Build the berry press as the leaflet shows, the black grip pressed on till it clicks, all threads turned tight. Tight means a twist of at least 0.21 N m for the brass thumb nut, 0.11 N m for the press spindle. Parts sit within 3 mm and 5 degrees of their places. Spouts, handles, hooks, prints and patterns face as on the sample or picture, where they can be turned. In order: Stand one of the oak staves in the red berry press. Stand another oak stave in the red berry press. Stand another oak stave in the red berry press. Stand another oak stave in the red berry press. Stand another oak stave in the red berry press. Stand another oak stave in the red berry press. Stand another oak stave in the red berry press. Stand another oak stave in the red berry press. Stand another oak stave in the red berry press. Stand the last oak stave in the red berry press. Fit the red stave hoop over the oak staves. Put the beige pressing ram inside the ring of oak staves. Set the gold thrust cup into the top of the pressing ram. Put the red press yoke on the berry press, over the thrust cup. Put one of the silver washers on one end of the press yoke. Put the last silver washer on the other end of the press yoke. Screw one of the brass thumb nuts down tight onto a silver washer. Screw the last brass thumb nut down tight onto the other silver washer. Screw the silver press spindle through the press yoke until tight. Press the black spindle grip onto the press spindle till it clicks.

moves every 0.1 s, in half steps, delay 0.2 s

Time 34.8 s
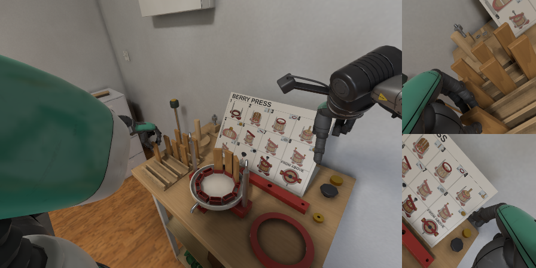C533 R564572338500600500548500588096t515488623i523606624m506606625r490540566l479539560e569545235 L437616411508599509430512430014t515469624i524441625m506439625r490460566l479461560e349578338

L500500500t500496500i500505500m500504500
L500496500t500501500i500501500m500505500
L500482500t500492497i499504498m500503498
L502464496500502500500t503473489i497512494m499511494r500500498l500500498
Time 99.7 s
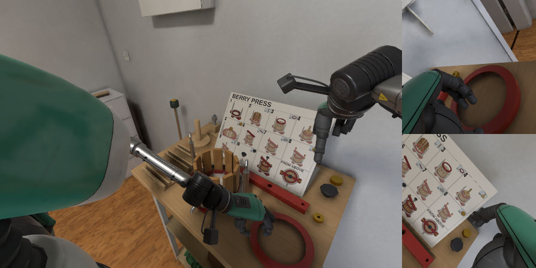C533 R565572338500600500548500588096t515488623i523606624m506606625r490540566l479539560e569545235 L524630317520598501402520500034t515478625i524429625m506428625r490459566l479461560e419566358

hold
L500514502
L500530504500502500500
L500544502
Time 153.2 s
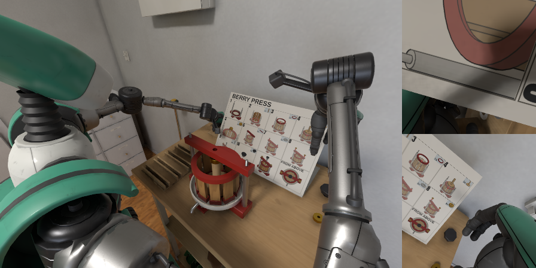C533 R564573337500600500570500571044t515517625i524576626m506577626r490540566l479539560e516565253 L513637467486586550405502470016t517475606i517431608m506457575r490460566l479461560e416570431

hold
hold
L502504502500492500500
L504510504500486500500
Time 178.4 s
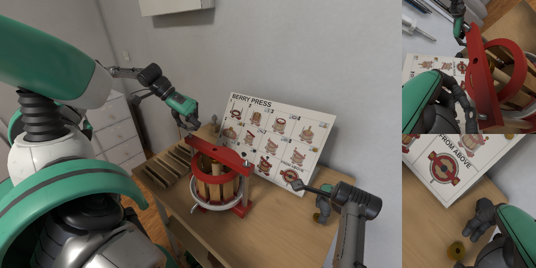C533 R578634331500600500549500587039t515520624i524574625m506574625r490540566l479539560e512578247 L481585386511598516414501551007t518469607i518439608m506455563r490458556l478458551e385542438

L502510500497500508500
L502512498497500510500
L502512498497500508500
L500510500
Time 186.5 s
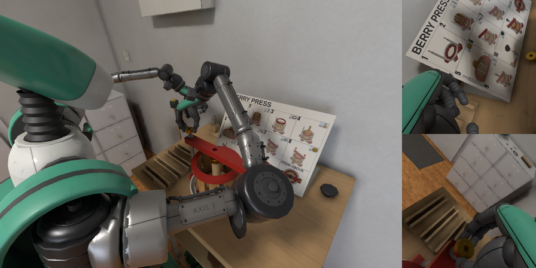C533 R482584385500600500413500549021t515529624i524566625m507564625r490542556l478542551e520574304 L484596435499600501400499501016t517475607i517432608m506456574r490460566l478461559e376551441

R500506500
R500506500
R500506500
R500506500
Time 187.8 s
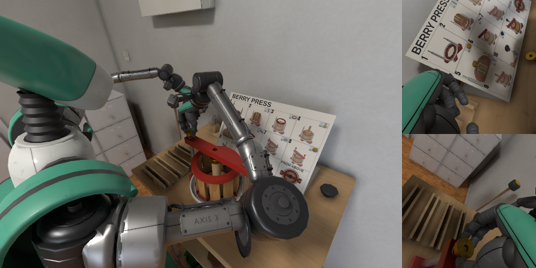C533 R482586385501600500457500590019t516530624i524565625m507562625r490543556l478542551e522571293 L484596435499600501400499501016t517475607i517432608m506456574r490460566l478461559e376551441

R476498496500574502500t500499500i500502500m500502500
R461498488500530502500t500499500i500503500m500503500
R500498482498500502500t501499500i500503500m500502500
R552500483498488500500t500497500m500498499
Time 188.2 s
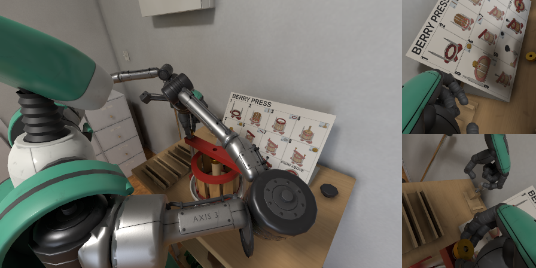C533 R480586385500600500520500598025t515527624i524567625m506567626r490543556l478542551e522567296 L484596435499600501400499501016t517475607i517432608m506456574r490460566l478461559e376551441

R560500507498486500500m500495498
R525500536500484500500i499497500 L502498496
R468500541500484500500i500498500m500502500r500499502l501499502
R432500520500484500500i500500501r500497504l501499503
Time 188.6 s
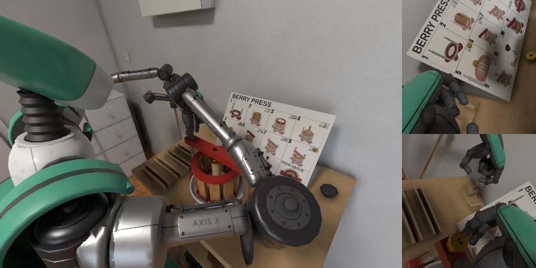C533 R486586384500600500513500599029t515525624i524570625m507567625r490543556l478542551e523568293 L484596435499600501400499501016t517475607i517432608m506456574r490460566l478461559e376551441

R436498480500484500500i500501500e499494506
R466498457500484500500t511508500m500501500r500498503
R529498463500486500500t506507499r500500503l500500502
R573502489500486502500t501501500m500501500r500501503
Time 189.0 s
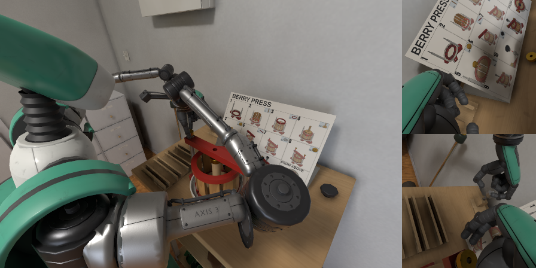C533 R477586386500600500502500600033t514521624i524570626m506569625r490540560l478541553e522568295 L484596435499600501400499501016t517475607i517432608m506456574r490460566l478461559e376551441

R564502522500486502500r500501503
R520502542500486500500m499497500r500500502l500500502
R461500533500484500500t499500500m500499500
R427498505500484498500t499500500r500500502
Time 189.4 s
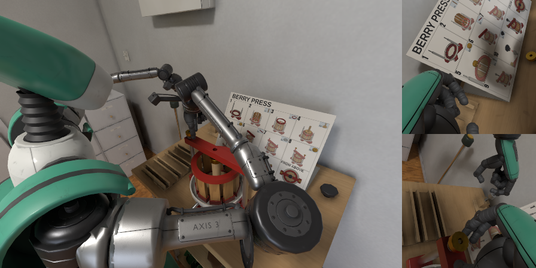C533 R486586386499600500492500600032t516524624i524571625m506571625r490541564l478541555e523570292 L484596435499600501400499501016t517475607i517432608m506456574r490460566l478461559e376551441

R441498469500486500500l500500501
R476498452500486500500t510508500r500500501
R539500471500486500500l501500501
R574500505500484500500t501501500
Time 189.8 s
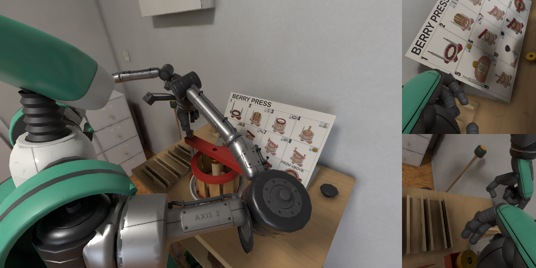C533 R477586383500600500480501598033t514522624i524570625m506570625r490541566l478540557e523570293 L484596435499600501400499501016t517475607i517432608m506456574r490460566l478461559e376551441

R557502535500486502500e499500510
R510502545500486500500l500499501
R456500524500486500500
R431498490500486500500
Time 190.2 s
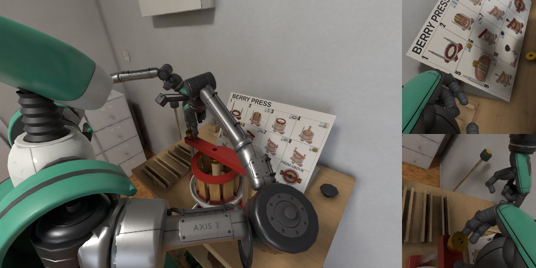C533 R485587388499600500470500595032t516524624i524571625m507570625r490540566l479540558e522571294 L484596435499600501400499501016t517475607i517432608m506456574r490460566l478461559e376551441

R450498457500486500500l500500501
R487498447500484500500t509508500
R542498478500486500500
R572500521500486502500t501501500
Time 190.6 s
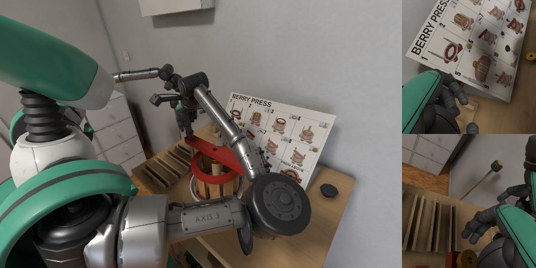C533 R477586384500600500461501592034t514521625i524570625m507570625r490540566l478540559e522572293 L484596435499600501400499501016t517475607i517432608m506456574r490460566l478461559e376551441

R550502547500486500500t499500500l501499500
R500504546500486500500
R451500514500486500500
R434498476500486500500e500496502
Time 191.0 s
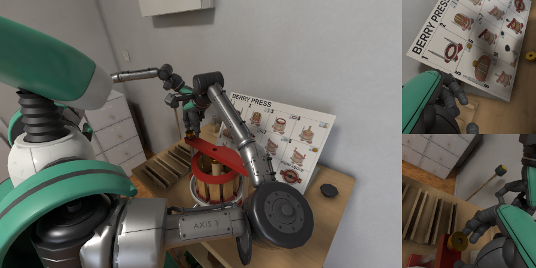C533 R485587388500600500452500587032t515524624i524571625m507570625r490540566l479539559e522573297 L484596435499600501400499501016t517475607i517432608m506456574r490460566l478461559e376551441

R460498448500484500500t503501500
R499498446500484500500t509507500
R545500488500486500500
R565500534500486500500
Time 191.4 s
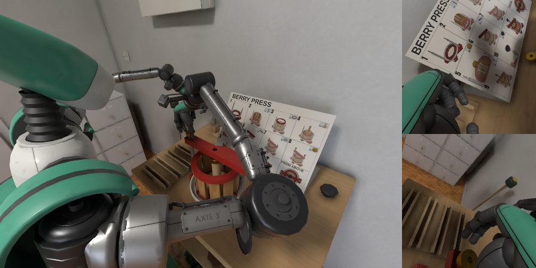C533 R477586383500600500443500582034t514521625i524570625m507570625r490540566l479539559e522573294 L484596435499600501400499501016t517475607i517432608m506456574r490460566l478461559e376551441

R537502558498486500500t499500500
R492502547498486500500t499500500
R449500503500486500500
R441498461502486498500
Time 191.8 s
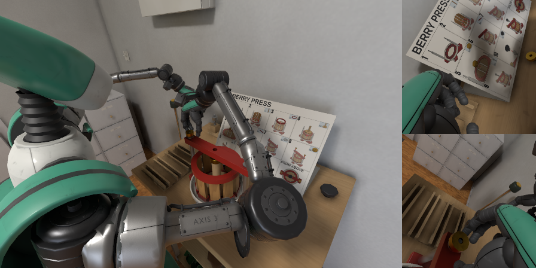C533 R484587389500600499433500575032t515523624i524571625m507570625r490540566l479539559e521574301 L484596435499600501400499501016t517475607i517432608m506456574r490460566l478461559e376551441

R471498439500486500500t503501500
R509498449500486500500t509507500
R546500500500486500500e501496492
R558502547500486500500t501501500
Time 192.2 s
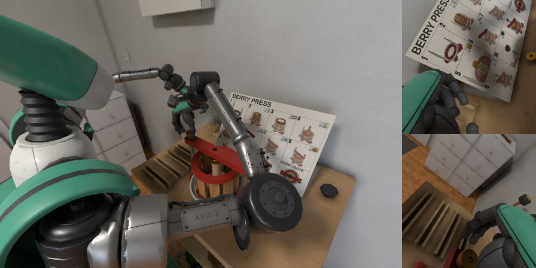C533 R478586381500600500426501568033t515522625i524570625m507570625r490540566l479539559e521575296 L484596435499600501400499501016t517475607i517432608m506456574r490460566l478461559e376551441

R526502563498486500500t499500500
R482502543498486500500
R450500494500486500500
R450498453502486500500
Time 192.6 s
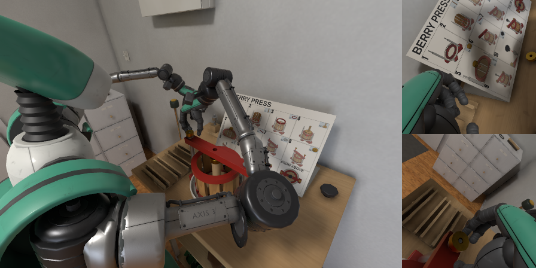C533 R484587389500600499420500560032t515523624i524571625m507570625r490540566l479539559e519574305 L484596435499600501400499501016t517475607i517432608m506456574r490460566l478461559e376550441

R486498459502486500500
R519498488500486500500t508507500
R528500507t506507499
R513500507498496500500t502502500
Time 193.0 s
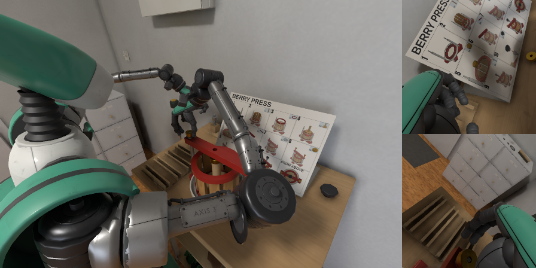C533 R480587384500600500414500551033t514522625i524570625m507570625r490540566l479539559e520575303 L484596435499600501400499501016t517475607i517432608m506456574r490460566l478461559e376550440

Rt499500500
hold
R499500494
R498500476
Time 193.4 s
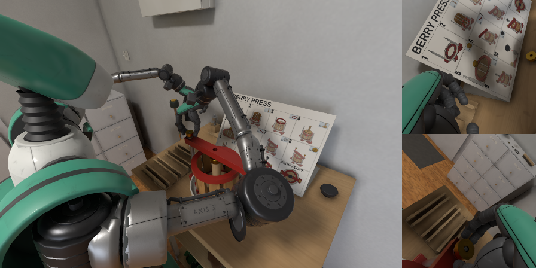C533 R481587385500600499413501550031t516524624i524570625m507570625r490540566l479539559e520575304 L484596435499600501400499501016t517475607i517432608m506456574r490460566l478461559e376550441

R501500466
R520498502
R534498549e493486535
R511500561m499494499e490484549
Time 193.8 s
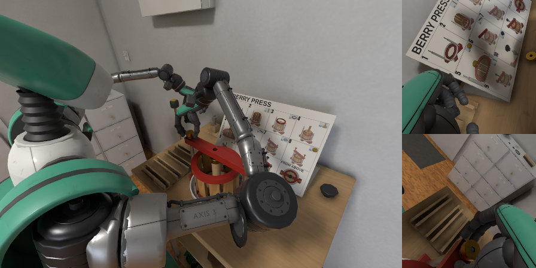C533 R481587381500600500413501549033t515524624i524570625m507574626r490540566l479539559e520576301 L484596435499600501400499501016t517475607i517432608m506456574r490460566l478461559e376550441

R476502540
R453502490i499497500
R457498446502500500500i500499500m500501500
R488498435t503501500
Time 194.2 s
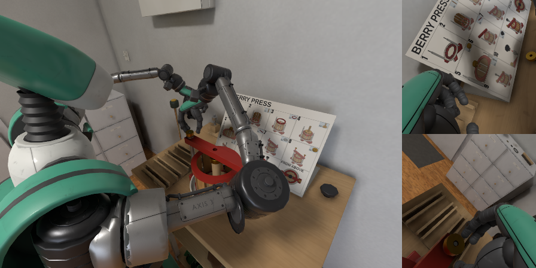C533 R480587389501600499413501550033t512522624i524570625m506570625r490540566l479539559e519574307 L484596436499600501400499501016t517475607i517432608m506456574r490460566l478461559e376551441

R520498454t509507500
R547498510
R547500558t501501500
R514502568t499500500m499495499
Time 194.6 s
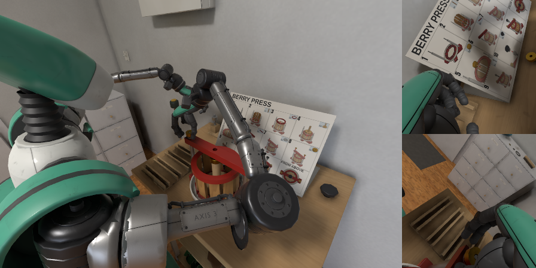C533 R480586380500600500413500549033t515523624i524570625m506572626r490540566l479539559e520576300 L484596435499600501400499501016t517475607i517432608m506456574r490460566l478461559e376551441

R476502542m500496499e491488535
R453500488m500499500
R455498444
R488498435
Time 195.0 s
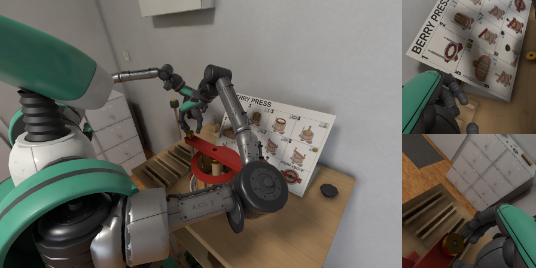C533 R480587389500600499413501549033t512523624i524570625m506570625r490540566l479539559e519574307 L484596436499600501400499501016t517475607i517432608m506456574r490460566l478461559e376551441

R520498454t509507500
R547500510
R547502558t501501500
R514502568
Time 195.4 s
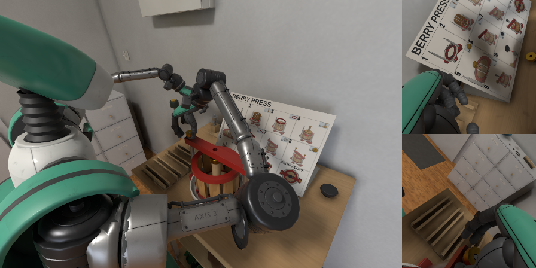C533 R481586381500600500413500549034t516524625i524570625m507575626r490540566l479539559e520576300 L484596435499600501400499501016t517475607i517432608m506456574r490460566l478461559e376551441

R476502540m500496499
R453500488t499500500m500499500e502498496
R455498446
R488498435
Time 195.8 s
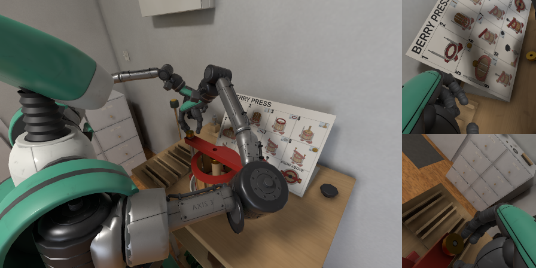C533 R481587390500600499413500549032t516524625i524570625m506570625r490540566l479539559e519574307 L484596436499600501400499501016t517475607i517432608m506456574r490460566l478461559e376551441

R520498454t509507500
R547500510
R547502558t501501500
R514502566t499500500
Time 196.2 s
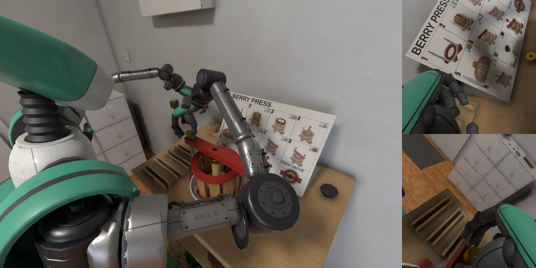C533 R482587381500600500413500549034t516524625i524570625m507575626r490540566l479539559e521576300 L484596435499600501400499501016t517475607i517432608m506456574r490460566l478461559e376551441

R476502540
R453500488
R455498446e509504463
R488498435
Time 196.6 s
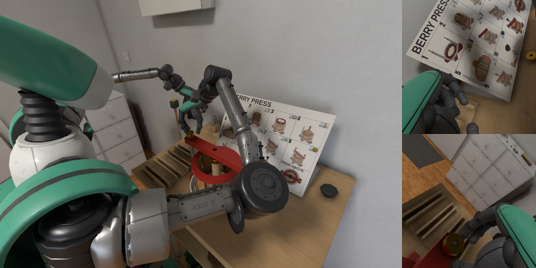C533 R480587389500600499413500549033t512522625i524570625m506570626r490540566l479539559e519575307 L484596436499600501400499501016t517475607i517432608m506456574r490460566l478461559e376551441

R520498454t509507500
R547500510t504504499
R547500558t501501500
R514502568t499500500
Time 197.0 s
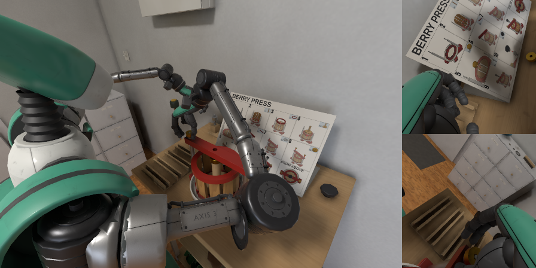C533 R480587380500600500413500549033t516523625i524570625m507572626r490540566l479539559e520576300 L484596435499600501400499501016t517475607i517432608m506456574r490460566l478461559e376550440

R476502540
R451500488
R455498446e511504463
R488498435t503501500
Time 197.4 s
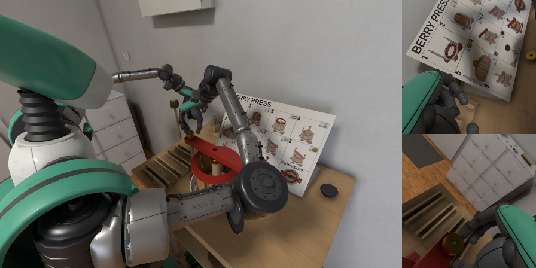C533 R481587390500600499413500549032t515524624i524570625m506570626r490540566l479539559e519575307 L484596436499600501400499501016t517475607i517432608m506456574r490460566l478461559e376551441

R520498454t509507500
R547500510
R547502558t501501500
R514502566t499500500
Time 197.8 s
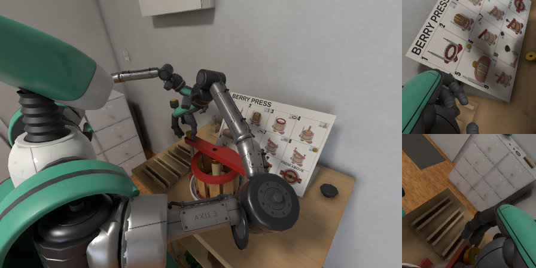C533 R480587380500600500413500549033t515523625i524570625m507572626r490540566l479539559e520576300 L484596435499600501400499501016t517475607i517432608m506456574r490460566l478461559e376551441

R476502540
R453500488
R455498446
R488498435t503501500e515504447
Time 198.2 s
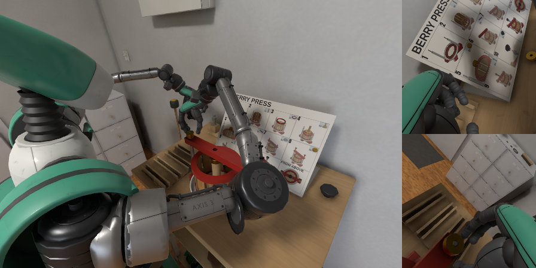C533 R480587389500600499413500549033t512522625i524570625m506570626r490540566l479539559e519575307 L484596436499600501400499501016t517475607i517432608m506456574r490460566l478461559e376551441

R520498454t511506500
R547498510
R547500558t501501500
R514502568t499500500
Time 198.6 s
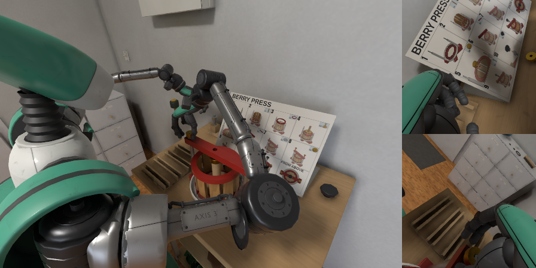C533 R481587381500600500413500549034t516523624i524570625m507575627r490540566l479539559e521576300 L484596435499600501400499501016t517475607i517432608m506456574r490460566l478461559e376551441

R476502540
R453500488
R455498448
R490500457
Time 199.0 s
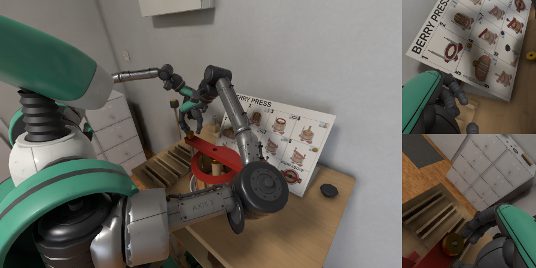C533 R481587390500600499413500549032t515523624i524570625m506570626r490540566l479539559e519575307 L484596436499600501400499501016t517475607i517432608m506456574r490460566l478461559e376551441

R521500490t509507500
R527498510t505506500
R513500507t501502500
Rt499500500
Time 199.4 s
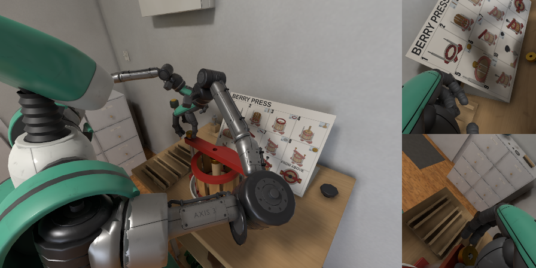C533 R481587384500600500413500550032t516523624i524570625m506570626r490540566l479539559e520576304 L484596435499600501400499501016t517475607i517432608m506456574r490460566l478461559e376551440

hold
hold
hold
R498500502t500505500i500495500m500494500
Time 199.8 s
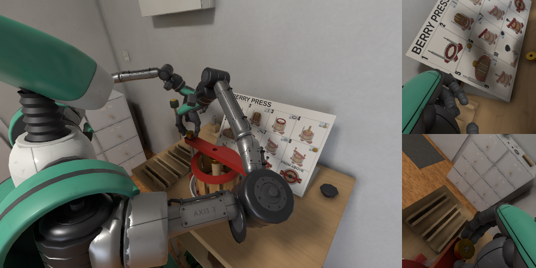C533 R481587385500600500413500549032t515523625i524570625m506570626r490540566l479539559e520576304 L484596435499600501400499501016t517475607i517432608m506456574r490460566l478461559e376551441

R496500504
Rt500505500i500495500m500494500
Rt499500500i500495500m500494500
Ri500497500m500499500
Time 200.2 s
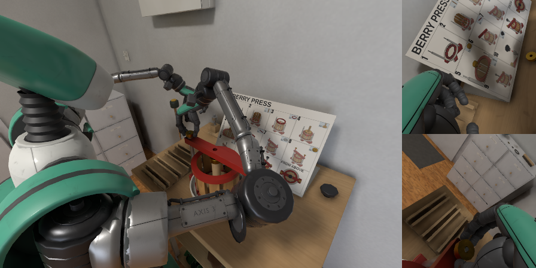C533 R481587385500600500413500550024t515525625i524565626m506565626r490540566l479539559e519576304 L484596435499600501400499501016t517475607i517432608m506456574r490460566l478461559e376551441

Rt501516496i499494498m500494497r500500499l500501499
Rt503530490i498489496m499488494r500500497l500500498
R500500498500504500500t504539483i497484493m499483491l501500497e503492494
R498498500500524500500r500500497l501500497
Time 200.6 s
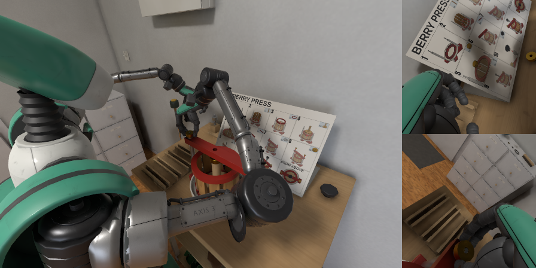C533 R481587385500600500413500550022t516527625i524563625m506563625r490540564l479539558e519576304 L484596435499600501400499501016t517475607i517432608m506456574r490460566l478461559e376551441

R500498502500548500500t503537484i497483494m499483492r500500497
R500498502500562500500l500500498
R502498502500566500500t506537484i498484494r500500497l500500498
R502498504500566500500
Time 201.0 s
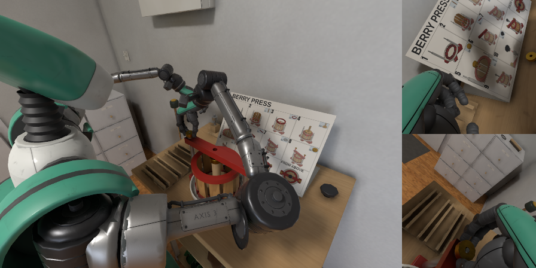C533 R481587385500600499433501574020t511528624i523562625m505564625r490540561l479539555e521575298 L484596435499600501400499501016t517475607i517432608m506456574r490460566l478461559e376551441

R504498504502566498500m500481491r500501497l500501498
R504498504502566498500
R504498504502566500500t513536484r500501498l500501498
R506498505500566500500
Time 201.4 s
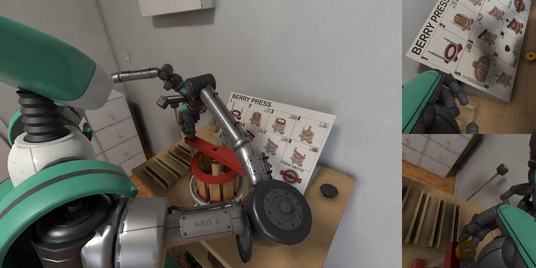C533 R481588385500600499472501596018t507529623i525561624m505563625r490541558l479540552e522572293 L484596435499600501400499501016t517475607i517432608m506456574r490460566l478461559e376551441

R506496505500562500500t517536484r500501499l500501499e501474506
R506496505500542498500
R502500500500494500500
Rt520536484i495486495m500481491r499501499l500501500
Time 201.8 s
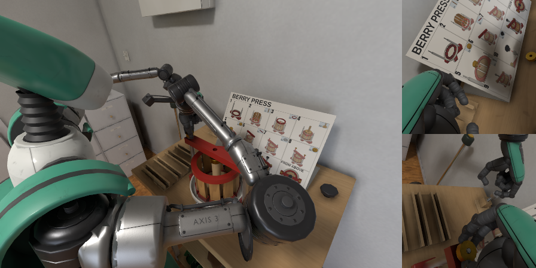C533 R480588385500600499503501600017t506530623i526560624m505563625r490542557l478541551e523569293 L484596435499600501400499501016t517475607i517432608m506456574r490460566l478461559e376550441

hold
hold
R502500502t518536484i496484494r500501500
R502500502500502500500t515530488i497487495m501484493
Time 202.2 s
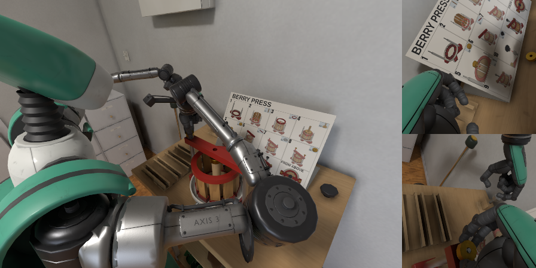C533 R480588385499600499494501600018t509529624i524561625m504563625r490542556l478542551e523570293 L484596435499600501400499501016t517475607i517432608m506456574r490460566l478461559e376550441

R504500502500494500500t506512497i499495498m501494498
R504500502500486500500t499500500i500501500m500501500r500499500
R502500502500488500500t499499500i500502500m500501500
Rt500499500i500502500m500502500
